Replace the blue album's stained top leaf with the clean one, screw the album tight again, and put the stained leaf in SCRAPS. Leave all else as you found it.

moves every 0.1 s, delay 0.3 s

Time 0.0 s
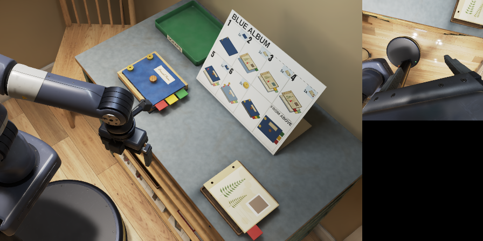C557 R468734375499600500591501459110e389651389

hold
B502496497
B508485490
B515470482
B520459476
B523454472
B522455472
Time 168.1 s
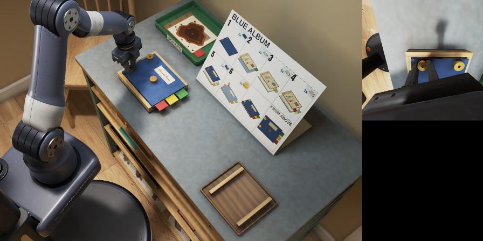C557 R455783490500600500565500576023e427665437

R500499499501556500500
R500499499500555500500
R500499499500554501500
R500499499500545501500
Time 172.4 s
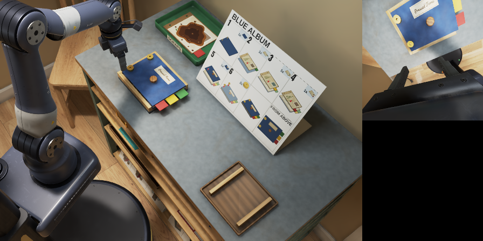C557 R449756477500600500550500413080e415652414

hold
hold
hold
hold
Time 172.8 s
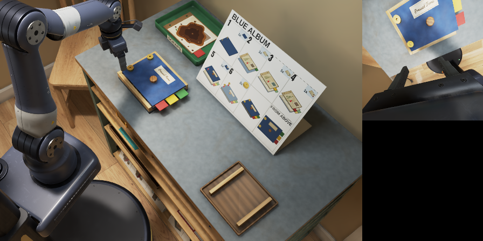C557 R449756477500600500549500413080e415652414

done
